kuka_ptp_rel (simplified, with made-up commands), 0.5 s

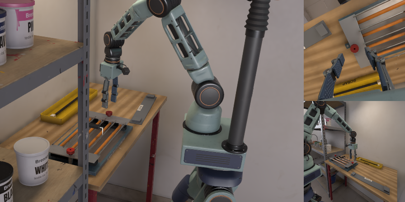R joints -9 27 -43 113 25 47 150, 433 -205 112, 4 -3 -100, 31 95 -1, 64. Torso joints 387. Base. Camera 124 1335 795, 7 -92 -39, -99 -11 7

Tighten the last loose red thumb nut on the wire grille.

PTP_REL {A1 -11.40, A2 -15.93, A3 -7.45, A4 9.31, A5 -10.00, A6 -12.50, A7 8.05}
GRIP(138.0)
